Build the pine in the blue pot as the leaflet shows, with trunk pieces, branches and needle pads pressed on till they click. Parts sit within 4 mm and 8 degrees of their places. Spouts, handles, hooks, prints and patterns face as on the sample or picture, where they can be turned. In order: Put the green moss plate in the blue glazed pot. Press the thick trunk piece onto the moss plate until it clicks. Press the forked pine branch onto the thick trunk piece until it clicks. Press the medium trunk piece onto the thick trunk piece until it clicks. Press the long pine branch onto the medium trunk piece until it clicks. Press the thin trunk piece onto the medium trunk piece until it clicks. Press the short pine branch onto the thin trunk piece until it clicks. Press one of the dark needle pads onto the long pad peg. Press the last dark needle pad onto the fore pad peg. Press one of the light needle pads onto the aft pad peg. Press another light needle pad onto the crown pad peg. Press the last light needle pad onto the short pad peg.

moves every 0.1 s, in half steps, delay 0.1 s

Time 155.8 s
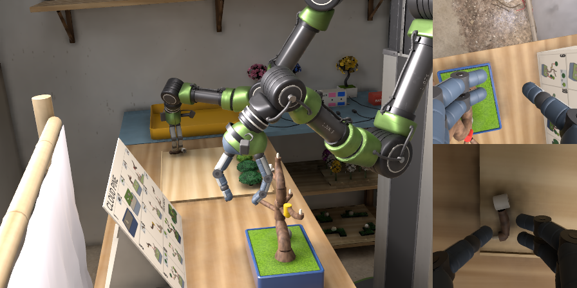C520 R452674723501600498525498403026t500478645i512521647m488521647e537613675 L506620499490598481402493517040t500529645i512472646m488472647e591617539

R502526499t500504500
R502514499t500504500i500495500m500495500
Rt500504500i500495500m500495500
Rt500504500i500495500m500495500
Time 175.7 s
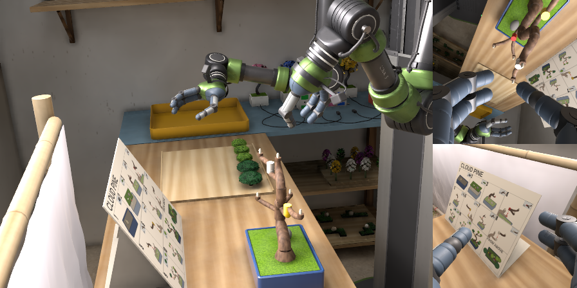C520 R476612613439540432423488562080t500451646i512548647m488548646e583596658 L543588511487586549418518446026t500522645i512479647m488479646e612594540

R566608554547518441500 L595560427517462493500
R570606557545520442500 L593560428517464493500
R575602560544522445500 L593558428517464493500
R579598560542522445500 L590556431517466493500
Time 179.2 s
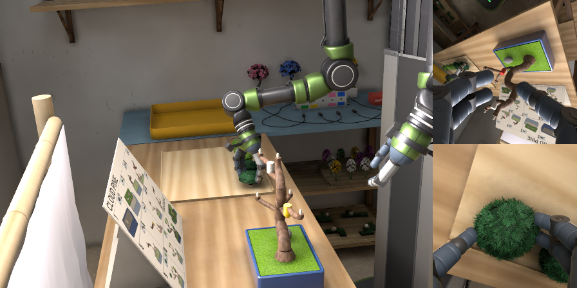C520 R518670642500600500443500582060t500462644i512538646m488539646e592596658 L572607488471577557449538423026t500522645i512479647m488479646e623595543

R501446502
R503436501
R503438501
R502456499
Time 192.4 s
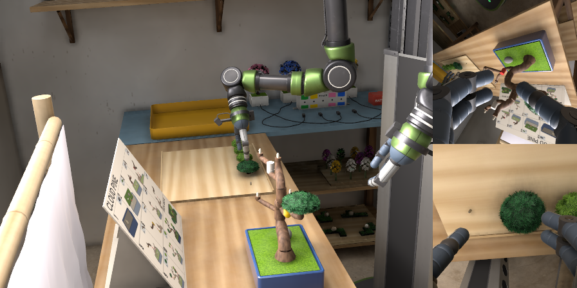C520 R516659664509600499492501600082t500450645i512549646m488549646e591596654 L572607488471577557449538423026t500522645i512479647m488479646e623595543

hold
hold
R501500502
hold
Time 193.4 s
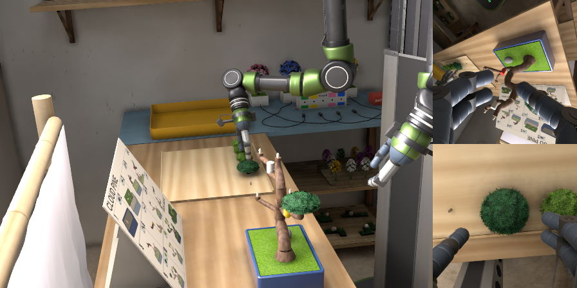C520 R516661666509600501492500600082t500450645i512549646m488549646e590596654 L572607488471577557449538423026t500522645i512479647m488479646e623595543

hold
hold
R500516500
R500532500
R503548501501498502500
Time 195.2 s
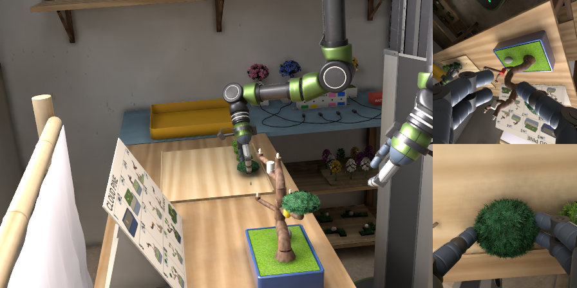C520 R517672666509600501491500600060t500462645i512539646m488540647e589596655 L572607488471577557449538423026t500522645i512479647m488479646e623595543

R501460502m500471494
R503446501
R503436501
R503438501
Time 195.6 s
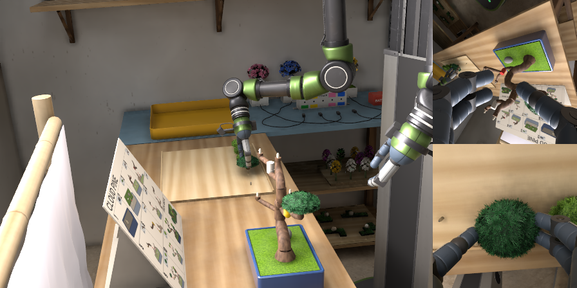C520 R517664666508600501491500600060t500463645i512539646m488540647e591596654 L572607488471577557449538423026t500522645i512479647m488479646e623595543

R501456502
hold
hold
hold
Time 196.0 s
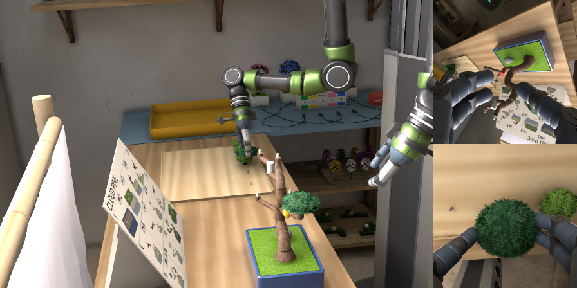C520 R517659666508600501491500600060t500463645i512539646m488540647e591596654 L572607488471577557449538423026t500522645i512479647m488479646e623595543

hold
R500494474498500496500
R498488444497498493500
R497482410498498490500
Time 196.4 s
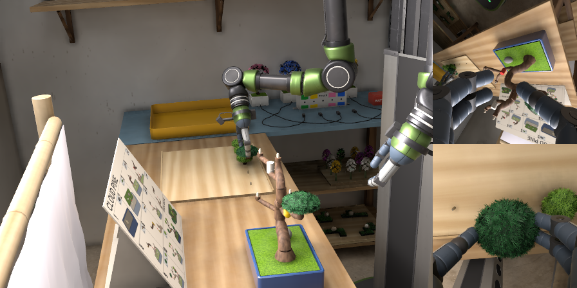C520 R516658661511599500491501600060t500463645i512539646m488540647e591596655 L572607488471577557449538423026t500522645i512479647m488479646e623595543

R496476389501496487500
R502472371501498487500
R508470364503498486500
R515468361503498488500
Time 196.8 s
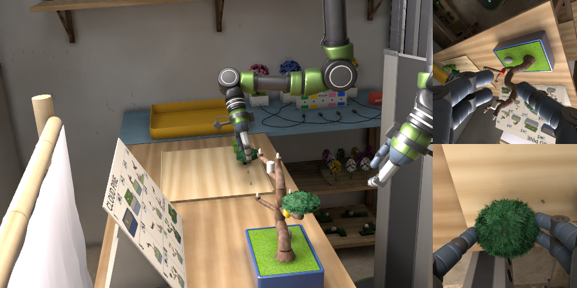C520 R517654642518598502489500599060t500463645i512539646m488540647e591596658 L572607488471577557449538423026t500522645i512479647m488479646e623595543

R520466361505498491500
R527466363504500494500
R534466364503502497500
R539466366502502499500
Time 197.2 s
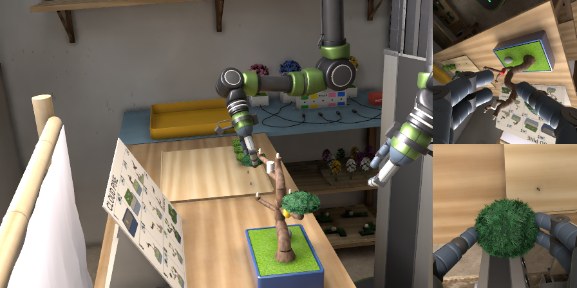C520 R521647616523597507489496599060t500463645i512539646m488540647e588596660 L572607488471577557449538423026t500522645i512479647m488479646e623595543

R542466367501502502500
R546466368500502504500
R549464369499502507500
R554464371496502510500
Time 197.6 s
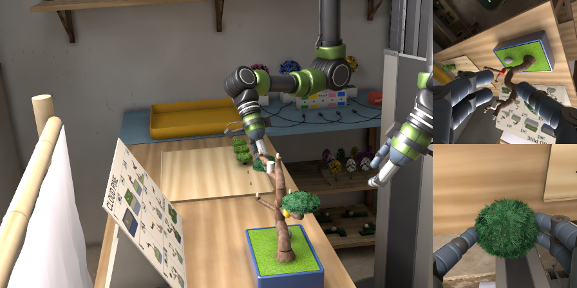C520 R528643596521598508489494599060t500463645i512539646m488540647e584596660 L572607488471577557449538423026t500522645i512479647m488479646e623595543

R556462375494502511500
R559464377490502513500
R557464383488502514500
R551466398488500514500
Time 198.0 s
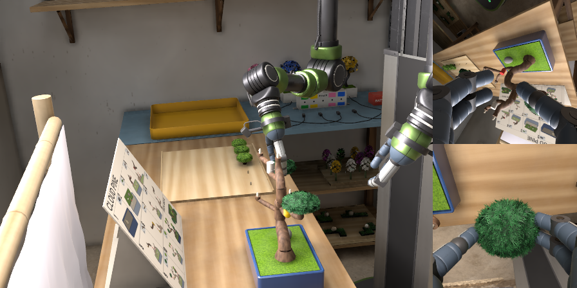C520 R537637574513599504491497600060t500463645i512539646m488540647e580596657 L572607488471577557449538423026t500522645i512479647m488479646e623595543

R543472421489500511500
R527482452
hold
R505496496
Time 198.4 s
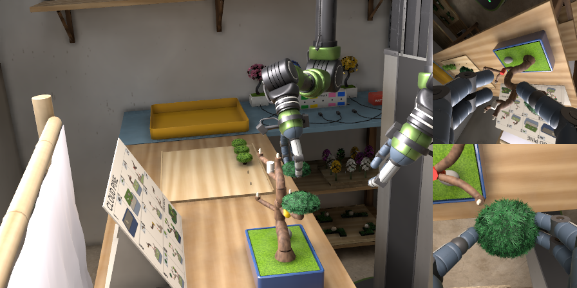C520 R543633563508600500491501600060t500463645i512539646m488540647e579596654 L572607488471577557449538423026t500522645i512479647m488479646e623595543

R501498502
hold
R497500499
R489500485
R480502467
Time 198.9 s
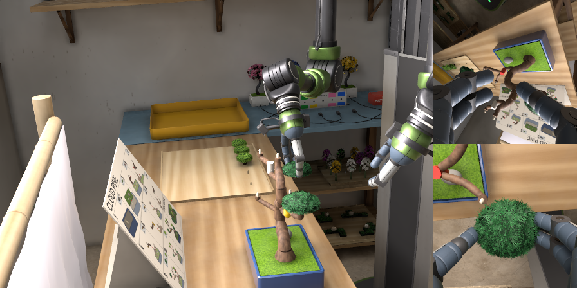C520 R543633562509600500491501600060t500463645i512539646m488540647e578596653 L572607488471577557449538423026t500522645i512479647m488479646e623595543

R473504457
R473508457
R480510469500502500500
R490514482
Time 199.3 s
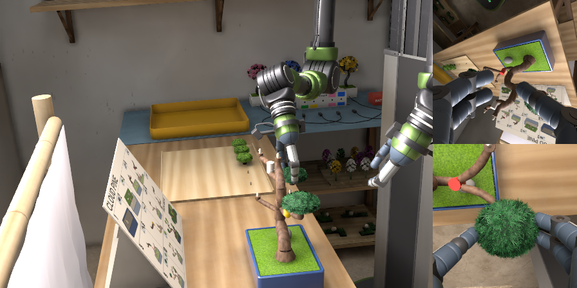C520 R538635555509600500491501600060t500463645i512539646m488540647e574596646 L572607487471577557449538423026t500522645i512479647m488479646e623595543

R498518494
R500520500
R502520504
R502516504
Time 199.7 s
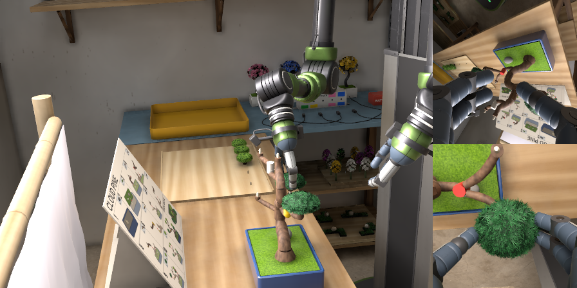C520 R538638554509600500491501600060t500463645i512539646m488540647e574595646 L572607488471577557449538423026t500522645i512479647m488479646e623595543

R501510502
hold
hold
R503512503
R504520505
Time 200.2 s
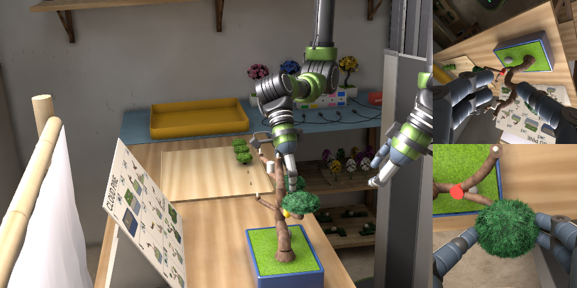C520 R537639554509600500492501600060t500463645i512539646m488540647e574595646 L572607488471577557449538423026t500522645i512479647m488479646e623595543

R506528508
R506534508
R506538508
R507538510
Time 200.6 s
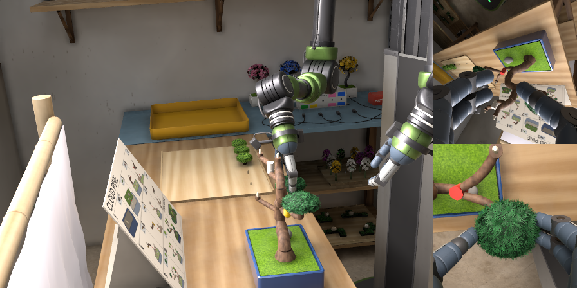C520 R538640554508600499492501600060t500463644i512539646m488541646e574595646 L573607488471577557449537423026t500522645i512479647m488479646e623595543

R507538510
R506536508
R505528507
R504518505
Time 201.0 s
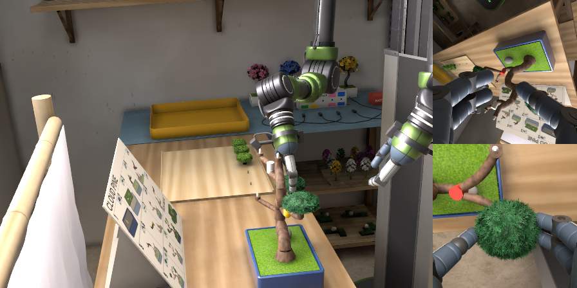C520 R538640554508600499492501600060t500463644i512539645m488540646e574595646 L573607488471577557449537423026t500522645i512479647m488479646e623595543

R503510503
R502502504
R502502504
hold
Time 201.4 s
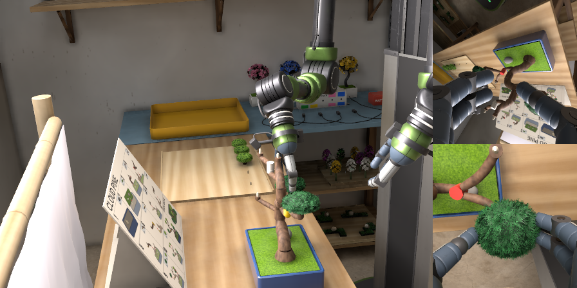C520 R537639554509600500492501600060t500463644i512539646m488540646e574596646 L572607488471577557449538423026t500522645i512479647m488479646e623595543

hold
R503500503
R501496502
R501494502
R501494502
